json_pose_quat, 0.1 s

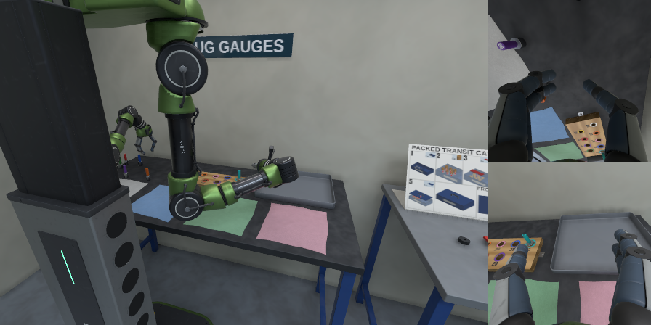R 457 -399 180, 93 7 -37, 8 -100 0, 126, tips 0 -75 146, 12 74 147, -12 74 147. L 597 363 132, 0 -1 -100, 91 -42 0, 40, tips 0 29 145, 12 -29 146, -12 -28 146. Base. Camera -465 -545 577, 89 26 -38, 28 -96 1
{"right": {"position": [0.457, -0.399, 0.180], "rotation": [0.022, -0.826, -0.033, -0.562], "gripper": 0.126, "thumb": [0.000, -0.075, 0.146], "index": [0.012, 0.074, 0.147], "middle": [-0.012, 0.074, 0.147]}, "left": {"position": [0.597, 0.363, 0.132], "rotation": [0.002, 0.842, 0.540, -0.004], "gripper": 0.040, "thumb": [0.000, 0.029, 0.145], "index": [0.012, -0.029, 0.146], "middle": [-0.012, -0.028, 0.146]}, "base": [0.000, 0.000, 0.000]}

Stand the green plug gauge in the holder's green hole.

{"left": {"position": [0.597, 0.426, 0.132], "rotation": [-0.001, 0.813, 0.583, -0.002]}}
